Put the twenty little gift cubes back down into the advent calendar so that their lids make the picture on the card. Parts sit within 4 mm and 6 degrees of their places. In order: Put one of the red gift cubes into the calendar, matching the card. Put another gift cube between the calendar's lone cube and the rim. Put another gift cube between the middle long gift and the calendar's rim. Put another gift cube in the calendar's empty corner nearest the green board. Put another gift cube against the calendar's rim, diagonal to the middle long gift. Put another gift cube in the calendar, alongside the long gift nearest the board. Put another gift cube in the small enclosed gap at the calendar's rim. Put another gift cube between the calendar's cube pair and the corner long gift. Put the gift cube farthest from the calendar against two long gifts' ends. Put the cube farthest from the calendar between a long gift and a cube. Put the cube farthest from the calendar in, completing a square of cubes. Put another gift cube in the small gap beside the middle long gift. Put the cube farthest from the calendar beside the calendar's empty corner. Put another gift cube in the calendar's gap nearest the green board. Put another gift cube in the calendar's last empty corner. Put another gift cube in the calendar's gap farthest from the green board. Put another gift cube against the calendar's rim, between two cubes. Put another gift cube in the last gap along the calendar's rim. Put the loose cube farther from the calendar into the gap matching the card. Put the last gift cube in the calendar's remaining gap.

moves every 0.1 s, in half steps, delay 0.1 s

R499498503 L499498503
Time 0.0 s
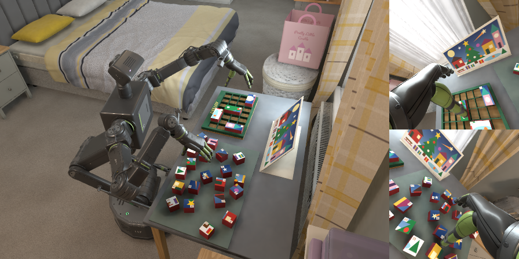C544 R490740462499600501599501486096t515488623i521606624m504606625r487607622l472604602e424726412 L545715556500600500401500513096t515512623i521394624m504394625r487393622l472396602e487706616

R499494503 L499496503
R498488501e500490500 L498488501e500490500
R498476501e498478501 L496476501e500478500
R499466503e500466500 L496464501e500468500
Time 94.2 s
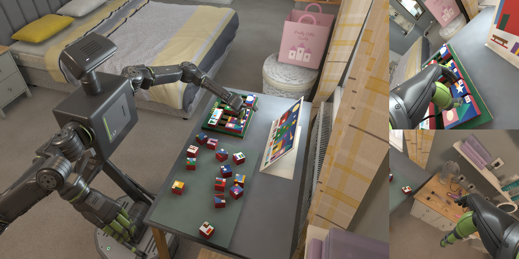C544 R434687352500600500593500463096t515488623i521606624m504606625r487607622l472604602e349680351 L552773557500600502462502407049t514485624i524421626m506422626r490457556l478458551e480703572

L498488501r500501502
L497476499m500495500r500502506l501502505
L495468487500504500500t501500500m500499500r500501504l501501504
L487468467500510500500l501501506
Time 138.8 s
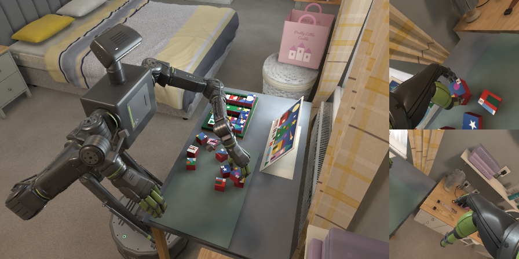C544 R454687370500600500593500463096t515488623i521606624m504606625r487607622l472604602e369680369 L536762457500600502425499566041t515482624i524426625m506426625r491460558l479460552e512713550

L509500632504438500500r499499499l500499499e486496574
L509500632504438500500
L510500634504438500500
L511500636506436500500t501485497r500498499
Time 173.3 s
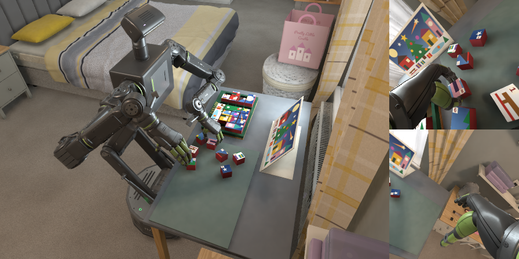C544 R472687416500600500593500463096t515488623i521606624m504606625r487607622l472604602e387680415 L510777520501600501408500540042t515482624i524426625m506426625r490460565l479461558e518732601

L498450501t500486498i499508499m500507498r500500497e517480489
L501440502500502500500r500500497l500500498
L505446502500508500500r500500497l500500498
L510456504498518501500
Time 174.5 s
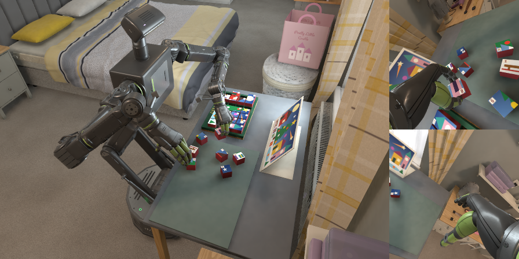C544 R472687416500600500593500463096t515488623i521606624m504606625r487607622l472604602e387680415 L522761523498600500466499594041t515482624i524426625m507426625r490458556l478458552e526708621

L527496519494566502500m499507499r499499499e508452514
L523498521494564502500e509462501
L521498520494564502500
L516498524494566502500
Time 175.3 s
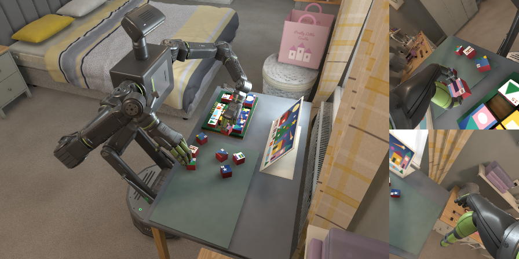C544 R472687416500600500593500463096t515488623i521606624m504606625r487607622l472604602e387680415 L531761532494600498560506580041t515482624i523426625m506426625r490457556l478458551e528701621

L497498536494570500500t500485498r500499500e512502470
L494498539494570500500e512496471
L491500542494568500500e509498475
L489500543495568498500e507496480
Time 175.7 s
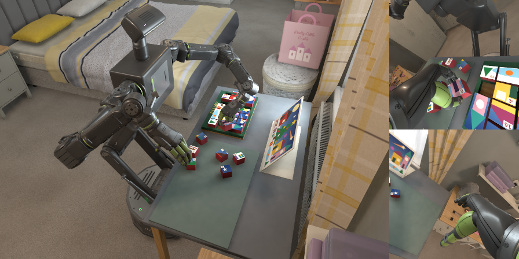C544 R472687416500600500593500463096t515488623i521606624m504606625r487607622l472604602e387680415 L530761540491600496591509540041t515482625i523426625m506426625r490457556l478458551e530702616

L488500546495570498500e508490482
L486502546493568498500e507488486
L485506543494562500500e504494490
L485508538496554500500e502496495
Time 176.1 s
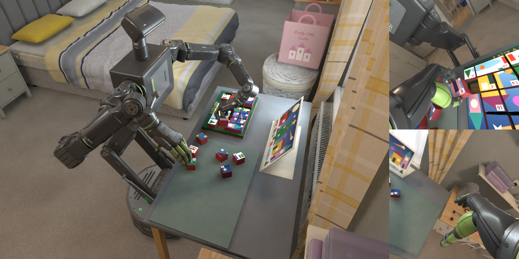C544 R472687416500600500593500463096t515488623i521606624m504606625r487607622l472604602e387680416 L527761549490599495599510490041t515482625i523426625m506426625r490457556l478458551e531700612

L488510530496542500500
L493508520497528499500
L494506513499516498500
hold
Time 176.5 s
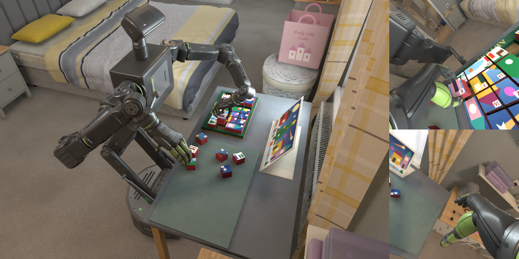C544 R472687416500600500593500463096t515488623i521606624m504606625r487607622l472604602e387680415 L525763554489599495593509463041t515482625i523426625m506426625r490457556l478458551e532700612

L499498503500500500500
hold
L499500503
L497510503
L496522501502500499500
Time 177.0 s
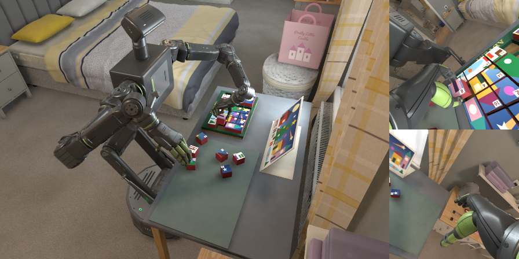C544 R472687416500600500593500463096t515488623i521606624m504606625r487607622l472604602e387680415 L525764554489599495592509462041t515482625i523426625m506426625r490457556l478458551e532700612

L496528501
L498526501
L501522502
L504516505
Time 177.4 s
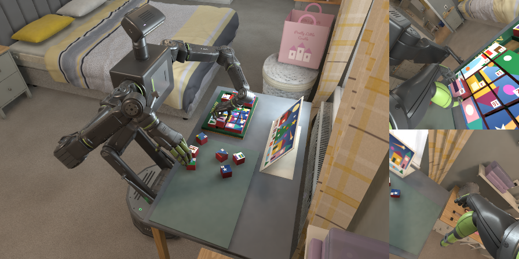C544 R472687416500600500593500463096t515488623i521606624m504606625r487607622l472604602e387680415 L525769554489599496592509462041t515482625i523426625m506426625r490457556l478458551e531703611

L505510507
L504508505
L499508503502500495500
L493506498506500487500
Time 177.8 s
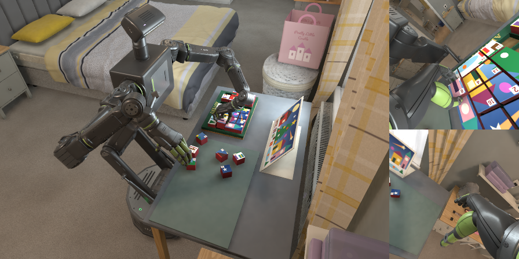C544 R472687416500600500593500463096t515488623i521606624m504606625r487607622l472604602e387680415 L526772555489599496592509462041t515482625i523426625m506426625r490457556l478458551e531704610

L490504497507500484500
L488502498505500485500
L491500499503500490500
L496500501
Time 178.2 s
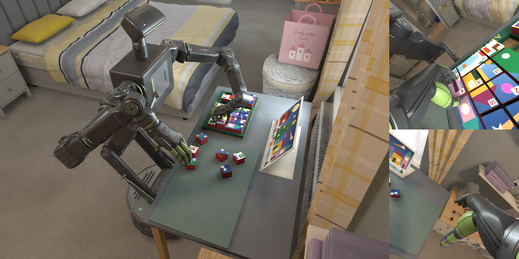C544 R472687416500600500593500463096t515488623i521606624m504606625r487607622l472604602e387680415 L525773554499600500593501462041t515482625i523426625m506426625r490457556l478458551e531704610

hold
hold
Lt500491499i500504500m500504499
Lt500499500i500501500m500501500
Lt500502500i500498500m500498500
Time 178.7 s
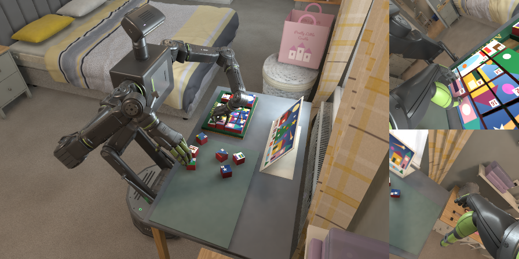C544 R472687416500600500593500463096t515488623i521606624m504606625r487607622l472604602e387680415 L524774554501600501593500462041t515482625i524426626m506426626r490457556l478458551e531704610

Lt500503500i500496500m500496500
Lt500503500i500496500m500496500
Li500497500
hold
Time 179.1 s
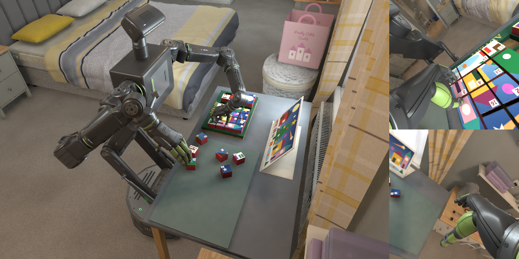C544 R472687416500600500593500463096t515488623i521606624m504606625r487607622l472604602e387680415 L524774554501600501593500462048t514486625i523422626m506423625r490457556l478458551e531704610

Lm500498500
L499494503t500503500i500497500m500494500r500501502l500501501
L499484503m500493500r500500504l501502505
L495474498t501502500i500497500m500497500r500501504l500501503
L485468484r500503504l501501505
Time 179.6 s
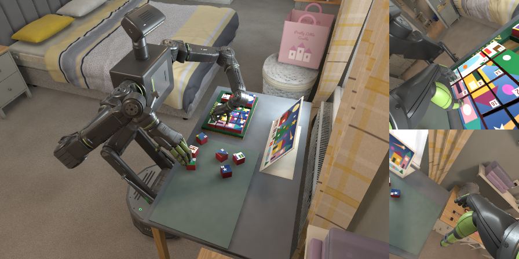C544 R472687416500600500593500463096t515488623i521606624m504606625r487607622l472604602e387680415 L524772554501600501593500462056t514489625i524419626m506417625r490457559l478460554e531703610

L469470465500502500500m500502500r500502504l501501504e510486472
L449478441500504500500m500501500r500501505
L432486420500504500500t500499500l500500502
L419494405500506500500l500500501
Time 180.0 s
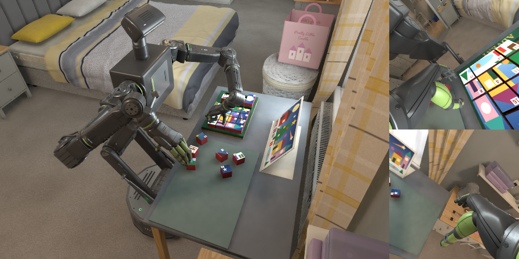C544 R472687416500600500593500463096t515488623i521606624m504606625r487607622l472604602e387680415 L516766544501600501592500461056t515489625i524418625m506418625r490460564l479461559e533701604

L413498399500506500500r500500501
L410500398498506501500e490518388
L413504399e481518387
L424510412498504501500e475518398
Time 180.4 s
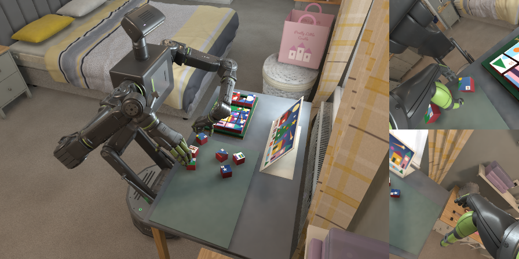C544 R472687416500600500593500463096t515488623i521606624m504606625r487607622l472604602e387680415 L497766522501600501590500457055t515488625i524418625m506418625r490460566l478461559e532706582

L437514428498504501500e472516414
L457512450
L471510471498502501500
L487506488
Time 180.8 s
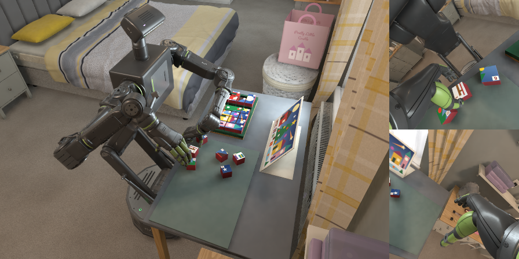C544 R472687416500600500593500463096t515488623i521606624m504606625r487607622l472604602e387680415 L485769508500600501589500455055t515488625i524418625m506418625r490460566l478461559e527709564

hold
hold
hold
L499510503
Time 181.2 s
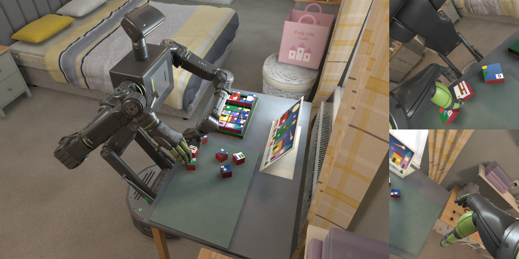C544 R472687416500600500593500463096t515488623i521606624m504606625r487607622l472604602e387680415 L485770507500600500589500454055t515488625i524418625m506418625r490460566l478461559e526710562

L501524502
L501530502
L499528503t500496500i500505500m500505500
L499520503
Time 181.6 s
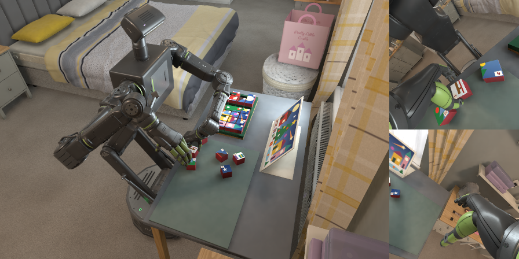C544 R472687416500600500593500463096t515488623i521606624m504606625r487607622l472604602e387680415 L485775507500600500589500454055t515488625i524418626m506418625r490460566l478461559e525712562

L499512503t500496500i500505500m500505500
Lt500496500i500505500m500505500
L499500503t500496500i500505500m500505500
Lt500495500i500505500m500505500
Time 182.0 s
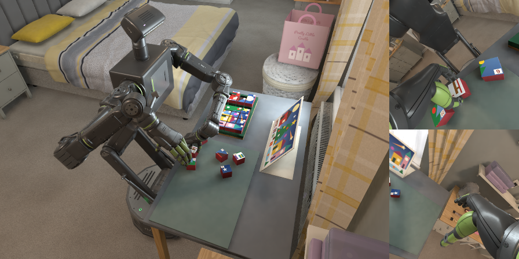C544 R472687416500600500593500463096t515488623i521606624m504606625r487607622l472604602e387680415 L485778507500600500589500454044t515483625i524425626m506425626r490460566l478461559e524714562

Lt500496499i500501499m500501499
L499496503t500491498i500503499m500503498r500500498l501500498
L499484503t501485497i499506499m500506498r500500497
L499466503i499507499r500500497l501500497
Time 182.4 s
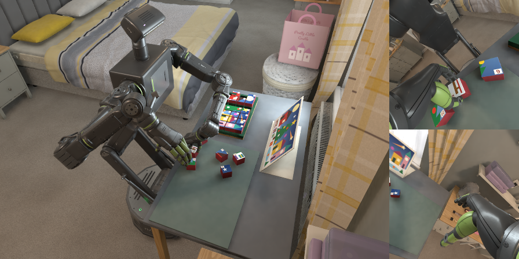C544 R472687416500600500593500463096t515488623i521606624m504606625r487607622l472604602e387680415 L485777507500600500589500454042t515482624i524426625m506425625r490460565l479461558e524714562

L499450503t501486498i499508499m500508499r500500497
L500440504500498500500r500500497l501500498
L507444517500494500500m500508498r500500497l500500498e518470519
L514456535500486500500m500507498r500500497l500500498e524476544
